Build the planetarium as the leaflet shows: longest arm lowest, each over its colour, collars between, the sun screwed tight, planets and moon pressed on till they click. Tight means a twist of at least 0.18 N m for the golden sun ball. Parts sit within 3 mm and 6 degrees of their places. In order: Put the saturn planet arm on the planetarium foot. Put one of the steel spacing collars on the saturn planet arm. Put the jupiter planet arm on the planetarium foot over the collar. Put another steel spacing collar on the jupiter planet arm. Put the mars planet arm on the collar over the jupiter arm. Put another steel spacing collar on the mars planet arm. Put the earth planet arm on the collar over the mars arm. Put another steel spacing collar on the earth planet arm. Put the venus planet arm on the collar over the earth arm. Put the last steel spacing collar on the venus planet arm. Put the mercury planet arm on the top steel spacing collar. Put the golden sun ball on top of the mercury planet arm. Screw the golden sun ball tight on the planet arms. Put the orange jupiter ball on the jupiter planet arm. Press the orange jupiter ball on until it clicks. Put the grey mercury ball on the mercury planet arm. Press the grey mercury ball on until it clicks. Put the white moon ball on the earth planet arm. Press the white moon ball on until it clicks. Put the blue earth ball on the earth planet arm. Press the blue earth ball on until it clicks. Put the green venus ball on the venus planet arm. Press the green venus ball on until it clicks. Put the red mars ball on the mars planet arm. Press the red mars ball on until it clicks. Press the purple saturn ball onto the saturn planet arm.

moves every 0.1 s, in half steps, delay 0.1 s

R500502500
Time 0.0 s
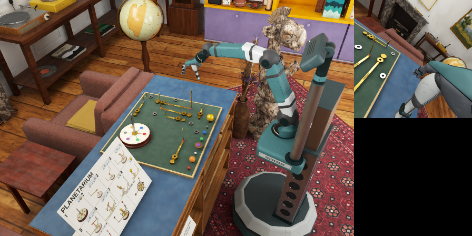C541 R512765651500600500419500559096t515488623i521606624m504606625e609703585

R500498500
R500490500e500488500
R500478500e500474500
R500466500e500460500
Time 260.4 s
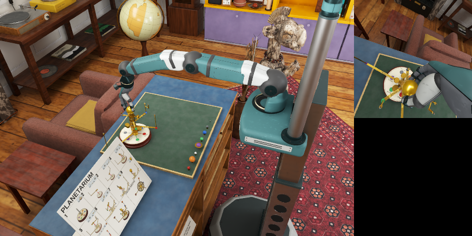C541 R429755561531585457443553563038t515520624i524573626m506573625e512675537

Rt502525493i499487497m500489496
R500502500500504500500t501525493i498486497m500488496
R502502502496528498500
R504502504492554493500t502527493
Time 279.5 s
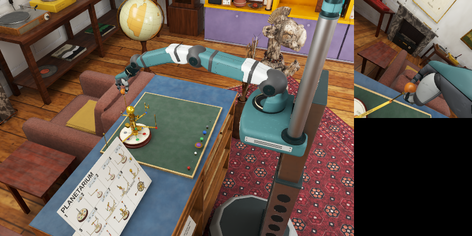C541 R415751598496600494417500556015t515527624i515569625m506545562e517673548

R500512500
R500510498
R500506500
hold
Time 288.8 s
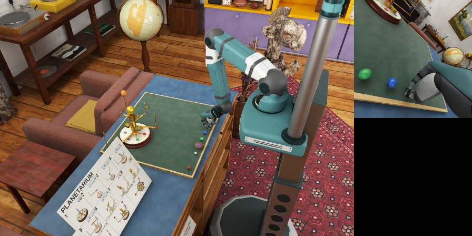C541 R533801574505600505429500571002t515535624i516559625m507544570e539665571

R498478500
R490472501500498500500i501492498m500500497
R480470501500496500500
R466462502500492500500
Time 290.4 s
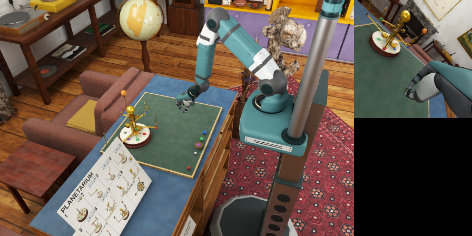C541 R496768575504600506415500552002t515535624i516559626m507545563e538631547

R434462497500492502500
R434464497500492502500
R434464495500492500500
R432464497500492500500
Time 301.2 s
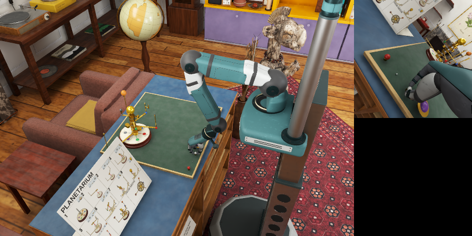C541 R513801523501600507401500515002t515535625i515560625m506544574e510668527

R500504500t500501500i500499500
Rt501505498i501496498m500500499
Rt501509496i501493497m500500497
Rt501509497
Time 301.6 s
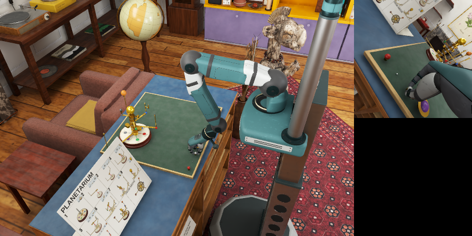C541 R513802523501600507401500515001t515536624i516559625m506544573e510668527

Ri501493498m500500497
R500500500m500500497
R500490500m500500497
R498478502m500500497
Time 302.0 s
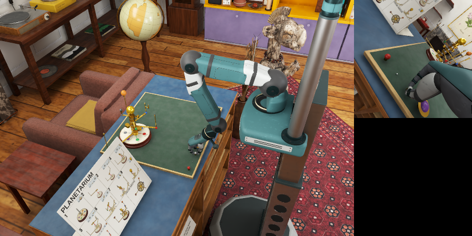C541 R513801523501600507401500515000t515536624i516559625m506544570e510668527

R494472506
R485472511500502500500m500500497
R470466522500504500500
R460460531500506500500
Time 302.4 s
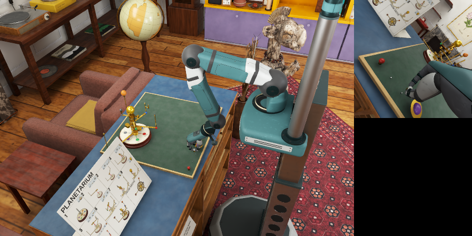C541 R510794525501600507401500516000t515536624i516559625m507544567e513658528

R455454537500508500500m500500497
R455452537500508500500
R455452539500508500500
R455452539500506500500m500501498
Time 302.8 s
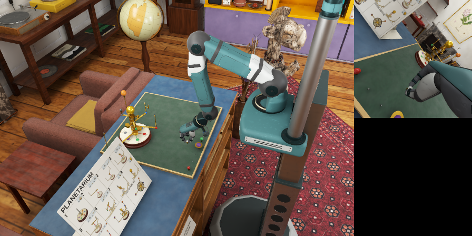C541 R501784533501600507402500522000t515536624i516559625m507544564e519645530

R455450539500506500500
R457450539500506500500
R457450539500506500500
R459450541500506500500
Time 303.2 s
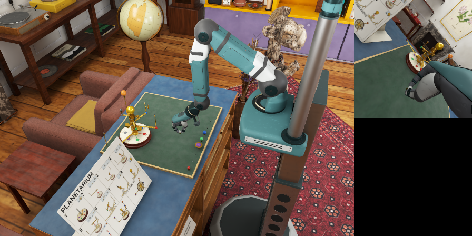C541 R493775540502600507403500525001t515536624i516559625m507545563e525636531

R459450539500506500500
R459448541500506500500
R459450541500506500500
R459452543500506500500
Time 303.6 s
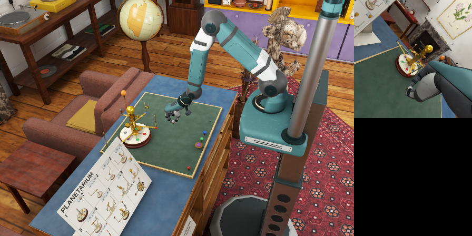C541 R483763549502600506405500530001t515536624i516559625m507545563e534626531

R457452543
R457454545502504500500
R455458547502506500500
R453464547500506500500
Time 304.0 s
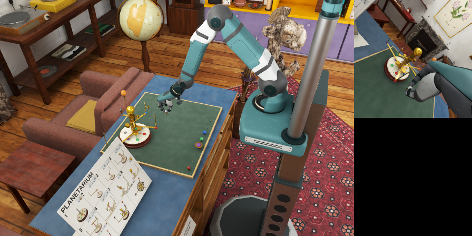C541 R476754557502600507405500533001t515536624i516559625m507545563e537623531

R448472548500506500500
R446480550
R442494550502504500500
R443506546
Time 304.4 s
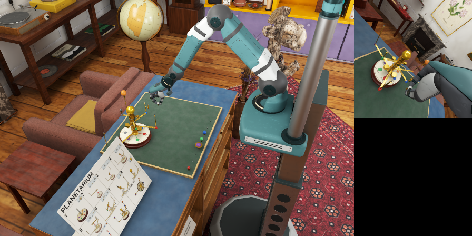C541 R465748567503600506407500536001t515536624i516559625m507545563e537624534

R443516542
R445524536500502502500
R458526527
R473522518
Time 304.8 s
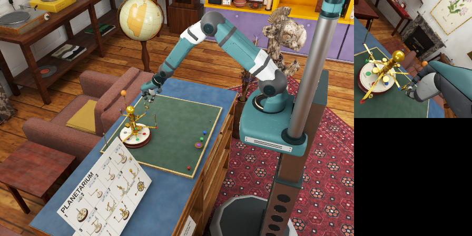C541 R453751575503600506407500537001t515536624i516559625m507545563e532632538

R487512507
R498506502
hold
hold
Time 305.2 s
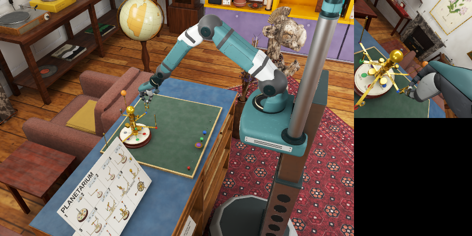C541 R451753576502600506407500538001t515536624i516559625m507545563e529636539

R500504500500500500500
R502506500
R502510500
R502514500
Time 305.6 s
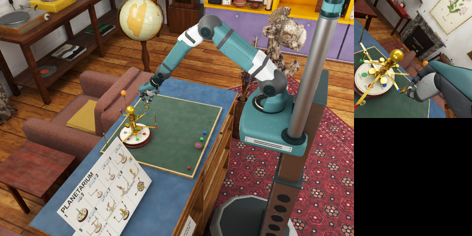C541 R451754576502600506407500538001t515536624i516559625m507545563e529636539

R500514500
R500512500
hold
hold
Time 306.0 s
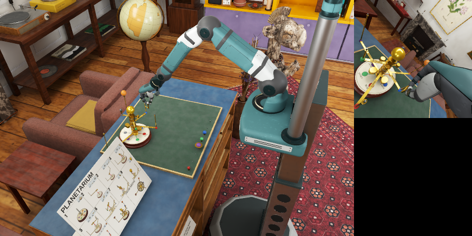C541 R451756576502600507407500538001t515536624i516559625m507545563e528637540

hold
hold
Rt501506498i501494498
Rt500502500i500498500
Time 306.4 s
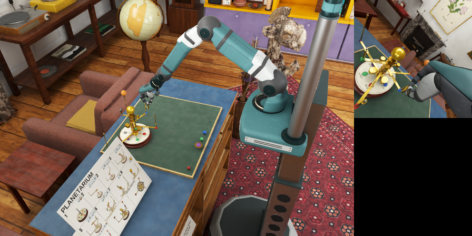C541 R451756576502600507407500538001t515536624i516559625m507545563e528637540

Rt500499500i500501500
Rt500497500i500503500
Rt500496500i500504500
hold
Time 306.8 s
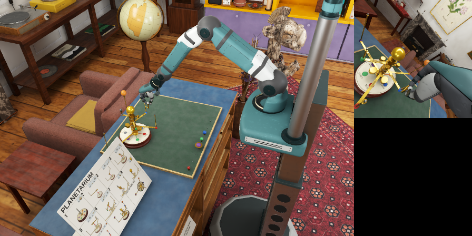C541 R451756576502600506407500538005t515534624i516562625m507545563e528637540

Rt500497500i499501500m500500502
Rt500498500m500497504
R500500500m500499505
R500492500m500499507
R500484500t500506500i500495500m499500508
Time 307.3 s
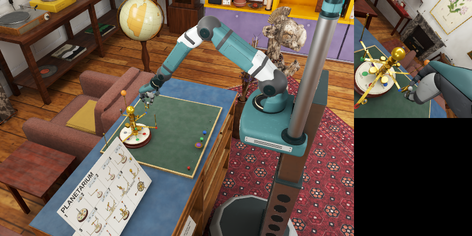C541 R451756576502600506407500538008t515531624i515563625m507543566e528637540

R498482502
R496486504i501495500
R496492504t501503499i501496499
Rt501507498i501493498m500500498
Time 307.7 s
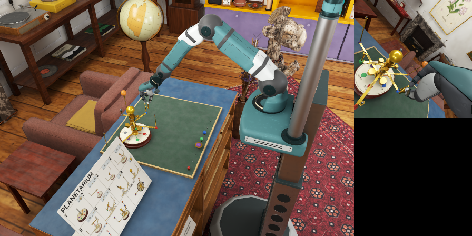C541 R451753577502600507407500538000t515536625i516559626m506543574e530635539

R500502500t500502499i500498499m500500501
Rt500504499i500496499m500500499
Rt499501501i500499501m500500502
Ri500499501
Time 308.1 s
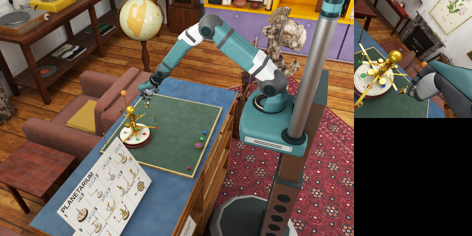C541 R451752577502600507407500538000t516540623i516554624m506543573e530635539

Rt500501501i500499501
Rt500502500i500497500
R500506500t501504499i501496499m500500499
R500510500t501509497i502491497m500500497
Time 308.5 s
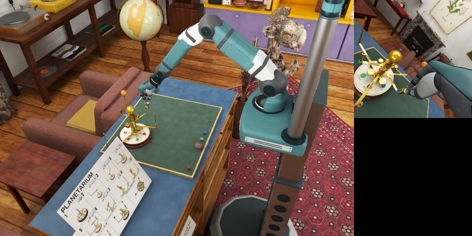C541 R451752577502600507407500538000t515541624i516553626m506543575e530635539

R500514500t500508497i501493497
R500516500t500504499i500497499m500500497
R500518500t500505498i500495498m500500497
R500520500t501506498i501494498m500500497
